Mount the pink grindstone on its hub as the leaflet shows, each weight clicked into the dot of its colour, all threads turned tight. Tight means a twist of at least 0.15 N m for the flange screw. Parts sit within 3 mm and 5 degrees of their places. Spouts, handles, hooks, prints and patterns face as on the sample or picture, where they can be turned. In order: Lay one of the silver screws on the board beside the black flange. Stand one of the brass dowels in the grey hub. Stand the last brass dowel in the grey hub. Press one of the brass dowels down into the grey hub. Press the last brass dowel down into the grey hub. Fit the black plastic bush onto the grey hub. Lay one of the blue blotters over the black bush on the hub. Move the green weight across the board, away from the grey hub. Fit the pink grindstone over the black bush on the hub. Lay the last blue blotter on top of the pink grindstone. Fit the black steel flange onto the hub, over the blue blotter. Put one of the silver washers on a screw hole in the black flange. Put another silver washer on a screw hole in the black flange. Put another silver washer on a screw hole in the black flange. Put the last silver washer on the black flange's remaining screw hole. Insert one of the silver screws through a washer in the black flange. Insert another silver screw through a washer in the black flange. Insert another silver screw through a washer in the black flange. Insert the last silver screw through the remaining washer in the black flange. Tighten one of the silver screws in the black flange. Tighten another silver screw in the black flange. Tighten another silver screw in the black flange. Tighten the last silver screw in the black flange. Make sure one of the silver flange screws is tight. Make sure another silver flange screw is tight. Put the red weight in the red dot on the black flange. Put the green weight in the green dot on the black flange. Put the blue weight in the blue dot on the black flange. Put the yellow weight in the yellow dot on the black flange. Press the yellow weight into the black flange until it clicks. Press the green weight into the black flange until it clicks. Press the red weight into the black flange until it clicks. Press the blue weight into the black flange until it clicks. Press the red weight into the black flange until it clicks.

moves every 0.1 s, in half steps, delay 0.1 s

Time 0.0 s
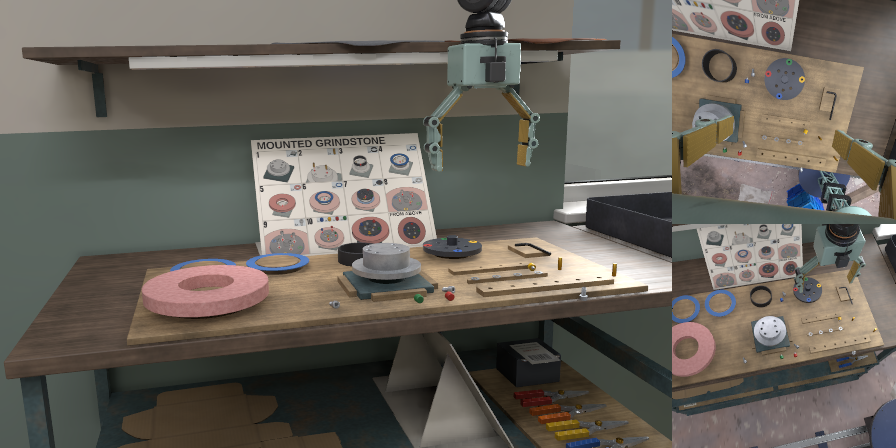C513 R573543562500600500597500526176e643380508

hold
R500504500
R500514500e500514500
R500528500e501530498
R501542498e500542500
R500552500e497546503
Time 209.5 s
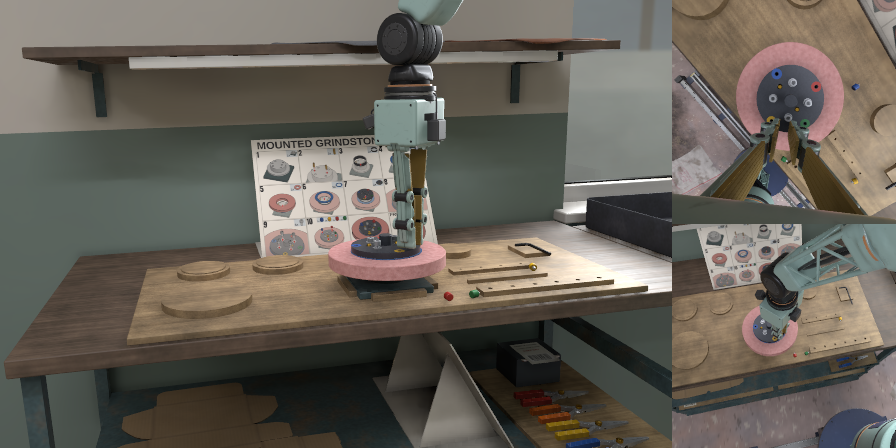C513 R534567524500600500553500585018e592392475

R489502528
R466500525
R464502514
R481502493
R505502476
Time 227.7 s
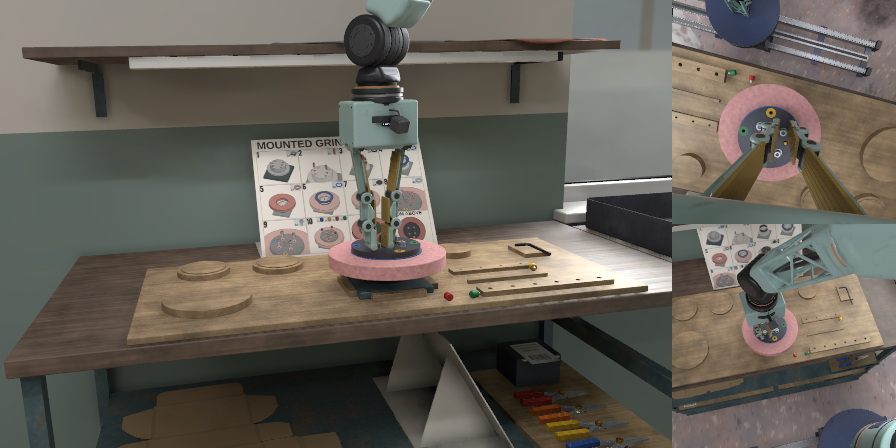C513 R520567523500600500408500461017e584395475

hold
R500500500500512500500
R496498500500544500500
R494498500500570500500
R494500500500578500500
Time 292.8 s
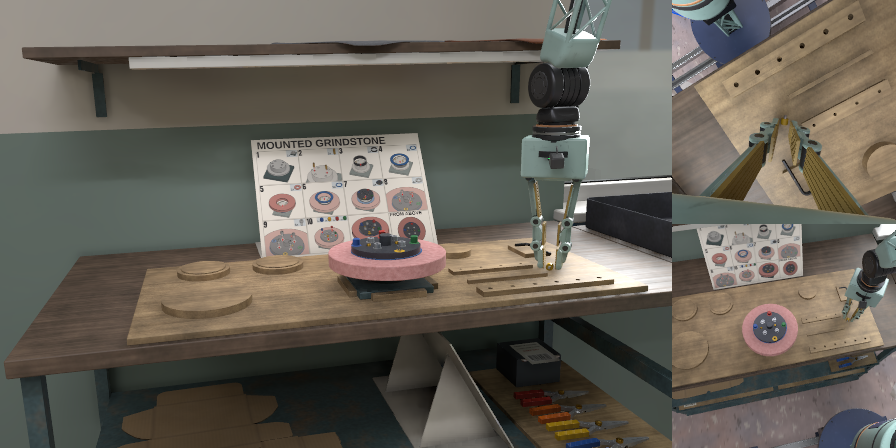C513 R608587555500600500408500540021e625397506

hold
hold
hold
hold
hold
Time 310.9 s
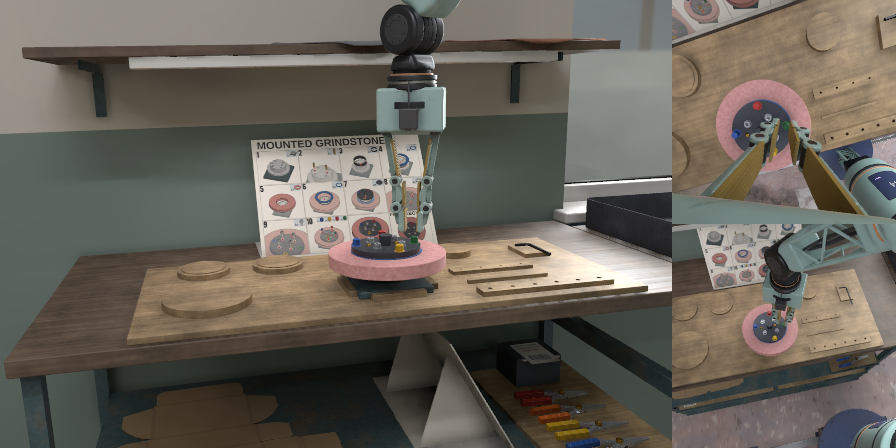C513 R535561535500600500598500481020e595392479

R439506545500500500480
R439524545
R452526535
R470518522
R487510510
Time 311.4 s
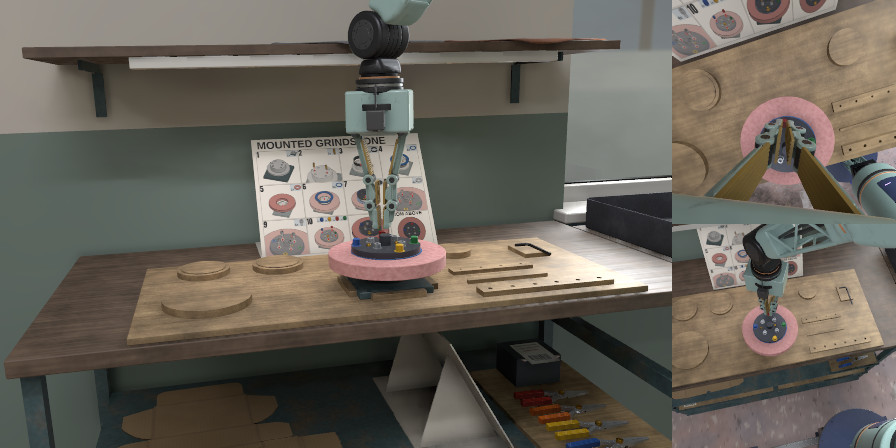C513 R522563545501600499598499480000e586399486

R497506503
R500510500
R501514498
R500518500500500500500
R500522500
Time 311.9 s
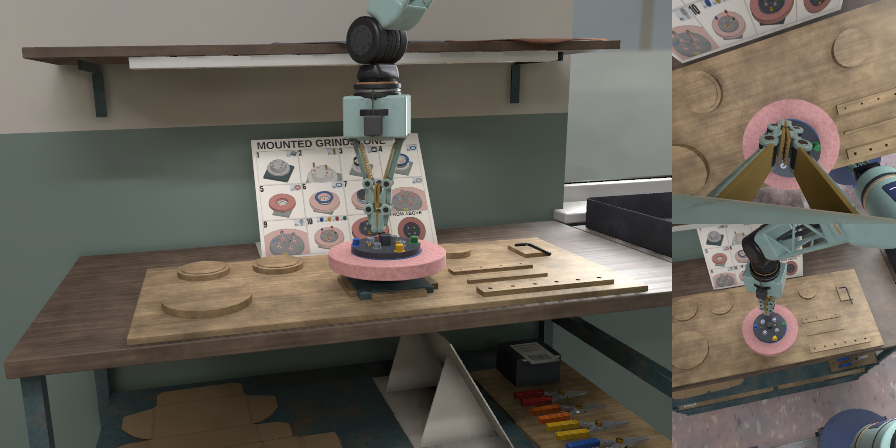C513 R521565546500600500598500480000e585400487

R500526500
R500528500
hold
hold
R500514500
R500500500500500500521
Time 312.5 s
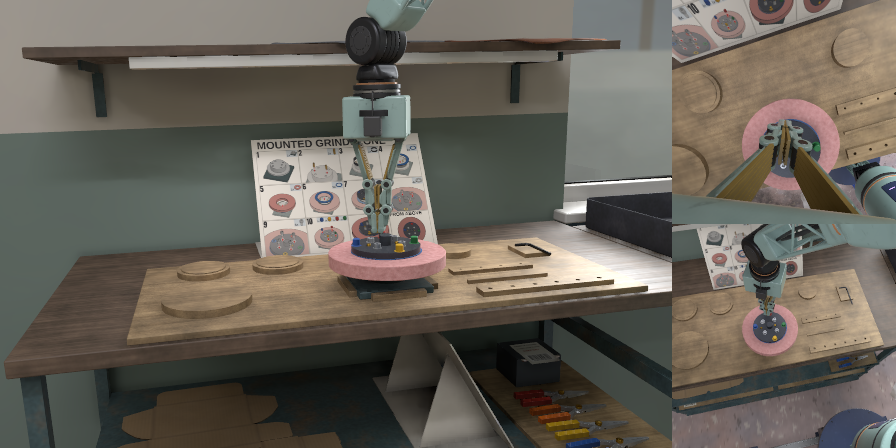C513 R521565546500600500598500480000e584401488

R500494500
R500488500
R503484499499492502500
R504488500499480502500
R507504498500470500500
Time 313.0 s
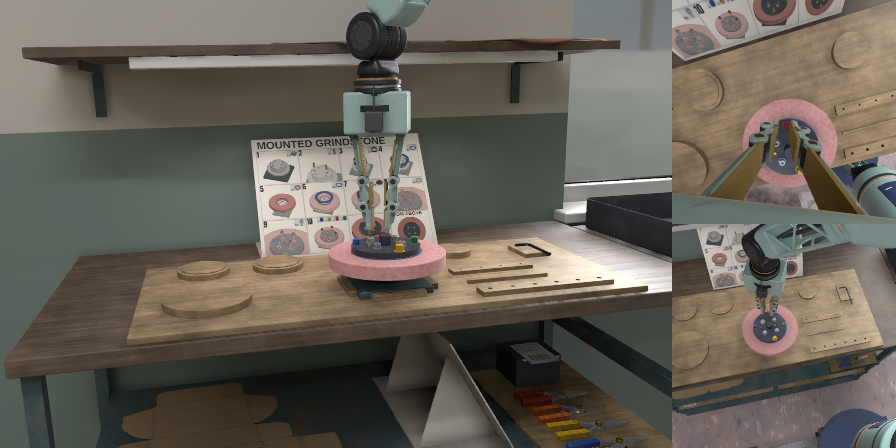C513 R521563546500600500599500485021e585400487

R507520498500466500500
R504522500500474500500
R502512501500486500500
R500506500
hold
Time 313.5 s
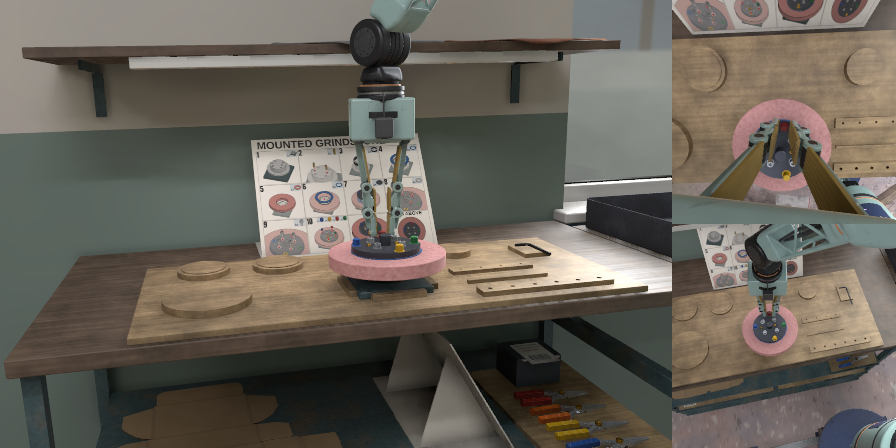C513 R523566546500600499600500507021e585400488

R500500500500500500479
hold
hold
hold
hold
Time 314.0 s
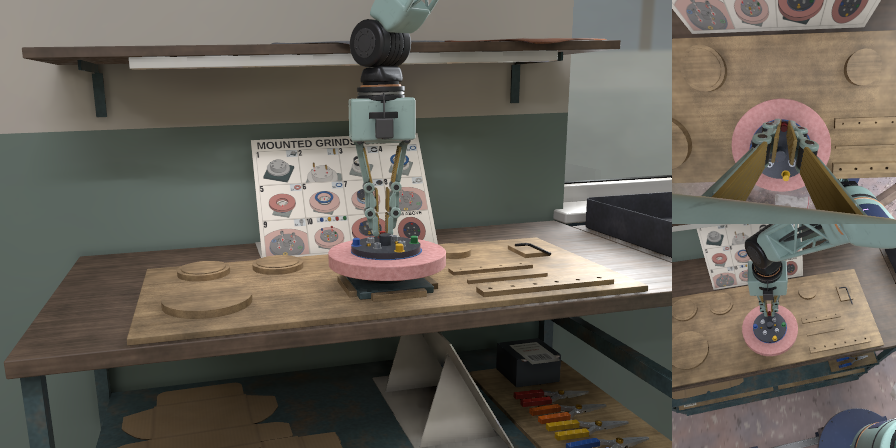C513 R523566546500600499600500507013e585400488

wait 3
R500498500
hold
R500496500
hold
hold
R500496500500500500510
R500496500500500500507
hold
hold
R500498500500500500480
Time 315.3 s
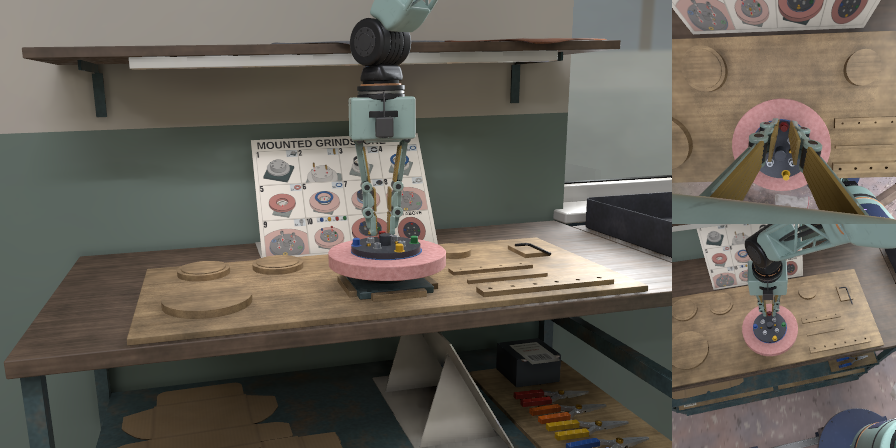C513 R523566546500600500600500507020e585400487

R500492500
R495482496
R489466489
R474464473
R457486457
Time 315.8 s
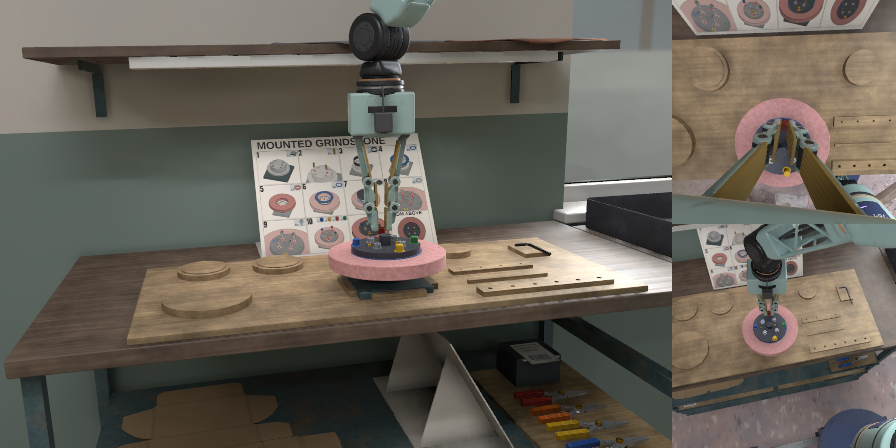C513 R522562545500600500600500507013e586399486

R446506446
R444518446
R457520457
R475514475
R491512486
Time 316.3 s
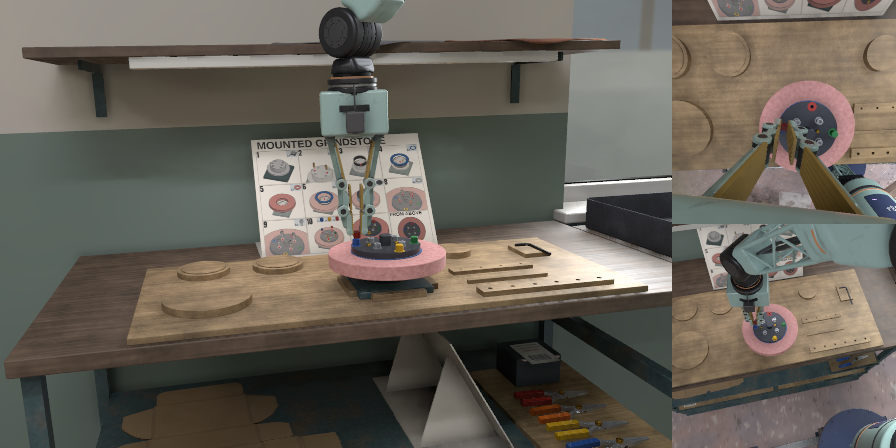C513 R510562533501600501600499507013e579400479

R500514496
R503518497
R503526497
R503532497
R503534497
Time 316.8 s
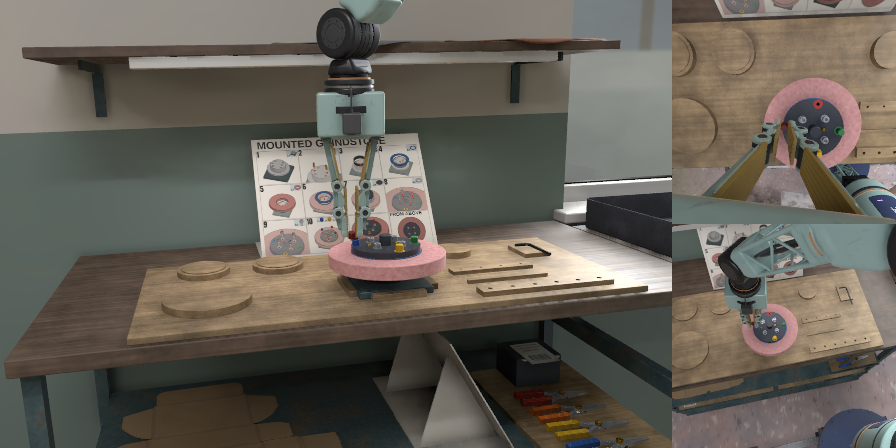C513 R508563531499600500600501507013e578400479

R503530497
R503532497
hold
hold
R503516497
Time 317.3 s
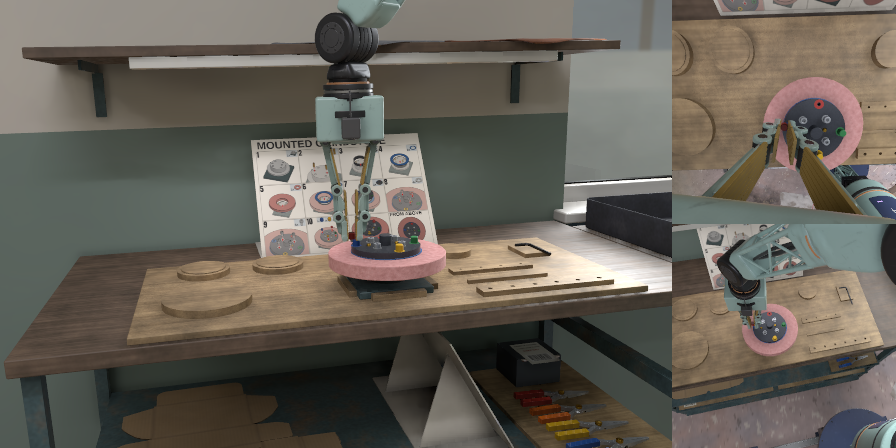C513 R508565531500600501600500507013e577401479

R503502497
R503494497
R505486498
R506474502498492499500
R507466505501480498500
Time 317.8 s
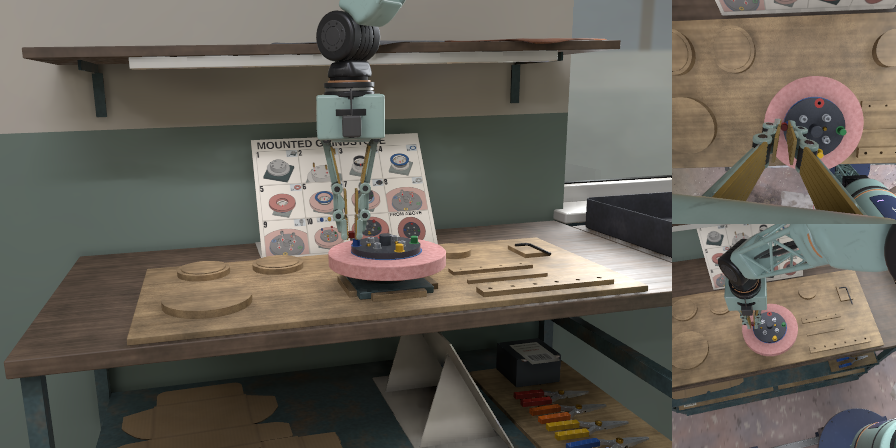C513 R508564531499600500600501507013e579400479

R508474507500462500500
R509488510500446500500
R510498513498432499500
R511498511500424500500
R512500513501422498500
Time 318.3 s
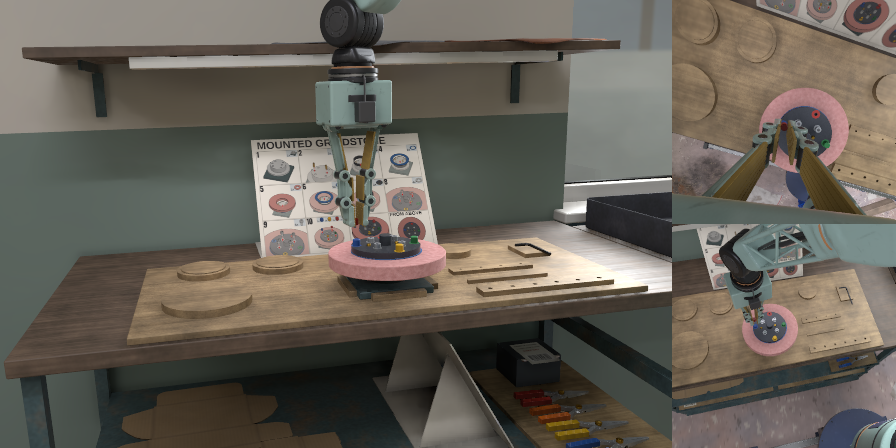C513 R510558533500600499589500546013e582398478

R512500513501422498500
R510502513501422498500
R511500511500422500500
R510500513502422501500
R512500513500422500500
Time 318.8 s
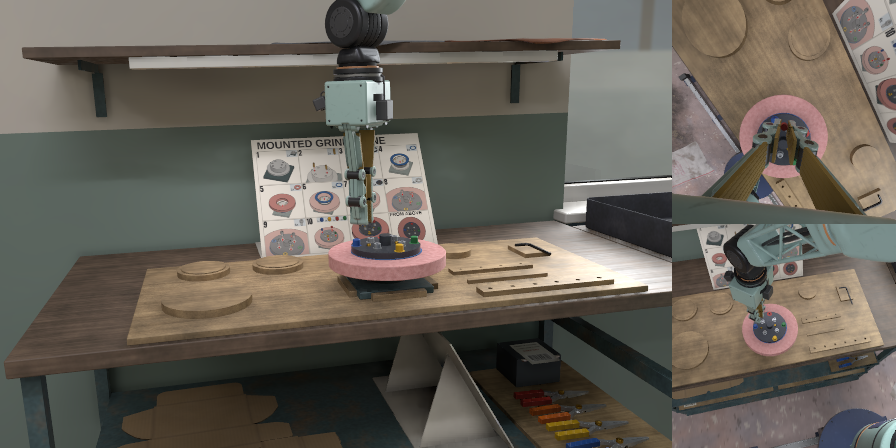C513 R513558536501600500535500594013e583398480

R513500511500420500500
R512500513500420500500
R511500511500422500500
R510500513501422498500
R512500513501422498500
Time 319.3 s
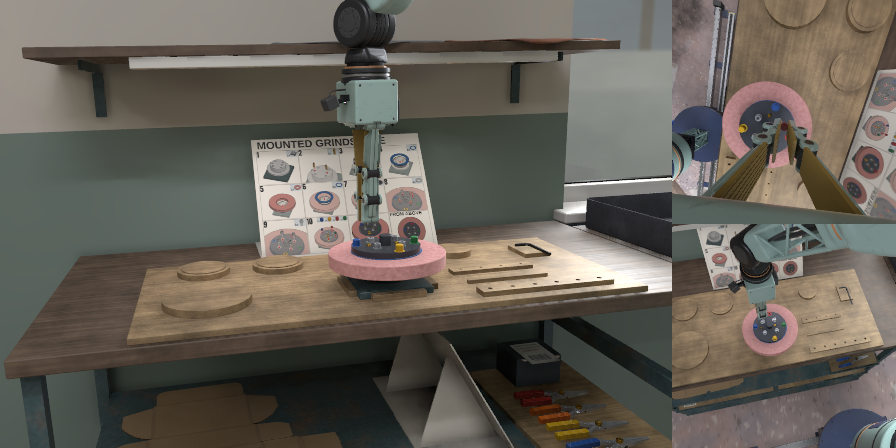C513 R516558540500600500462500593013e585398481

R512500513500422500500
R513500511500422500500
R513500511500420500500
R511500511500420500500
R510500513500420500500
